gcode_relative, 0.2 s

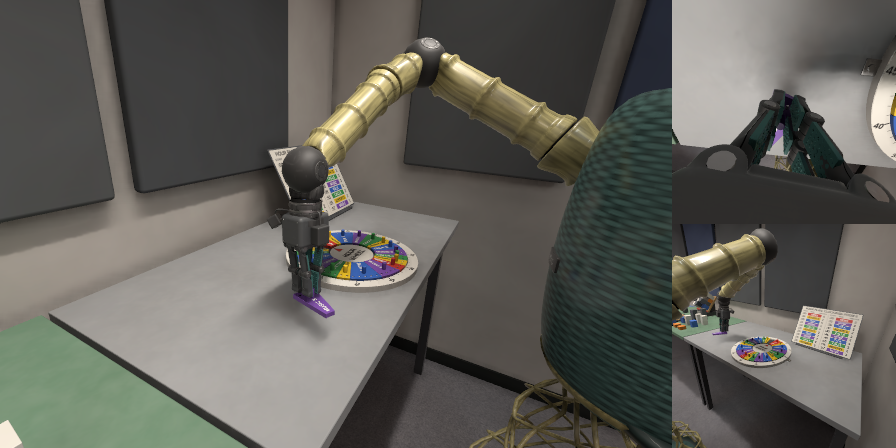R 631 116 74, -7 7 -100, -30 -95 -5, 11. Camera 353 644 417, 36 -87 -33, -92 -40 5

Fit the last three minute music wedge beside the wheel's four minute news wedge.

G91 G1 X18.4 Y-34.0 Z7.1 A-0.3 B-0.6 C3.2 S0.0
